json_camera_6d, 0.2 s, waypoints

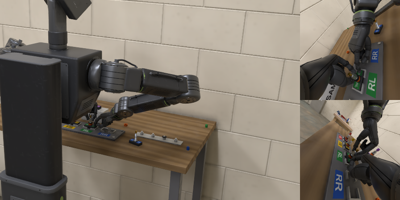R -210 138 1745, -21 87 46, -66 -47 59, 0, tips 27 65 79, 24 92 102, 5 34 54, -8 32 49, -19 31 45. L -273 83 1767, -5 95 31, -89 10 -44, 0, tips 6 -31 104, 22 -48 106, 6 -38 58, -9 -35 52, -18 -34 47. Base. Camera 1567, 5 -95 -31
{"right": {"position": [-0.210, 0.138, 1.745], "rotation": [-0.722, 0.177, -0.669, -0.660, -0.469, 0.587], "gripper": 0.000, "thumb": [0.027, 0.065, 0.079], "index": [0.024, 0.092, 0.102], "middle": [0.005, 0.034, 0.054], "ring": [-0.008, 0.032, 0.049], "little": [-0.019, 0.031, 0.045]}, "left": {"position": [-0.273, 0.083, 1.767], "rotation": [0.450, 0.301, -0.841, -0.891, 0.096, -0.443], "gripper": 0.000, "thumb": [0.006, -0.031, 0.104], "index": [0.022, -0.048, 0.106], "middle": [0.006, -0.038, 0.058], "ring": [-0.009, -0.035, 0.052], "little": [-0.018, -0.034, 0.047]}, "base": [0.000, 0.000, 0.000]}

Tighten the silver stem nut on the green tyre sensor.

{"right": {"position": [-0.210, 0.141, 1.746], "rotation": [-0.722, 0.179, -0.669, -0.663, -0.457, 0.593], "gripper": 0.000, "thumb": [0.028, 0.066, 0.079], "index": [0.023, 0.085, 0.104], "middle": [0.005, 0.034, 0.054], "ring": [-0.008, 0.032, 0.050], "little": [-0.018, 0.032, 0.046]}, "left": {"position": [-0.273, 0.083, 1.768], "rotation": [0.450, 0.301, -0.841, -0.891, 0.095, -0.443], "gripper": 0.003, "thumb": [0.003, -0.028, 0.104], "index": [0.024, -0.051, 0.105], "middle": [0.006, -0.038, 0.058], "ring": [-0.009, -0.035, 0.052], "little": [-0.018, -0.034, 0.047]}, "base": [0.000, 0.000, 0.000]}
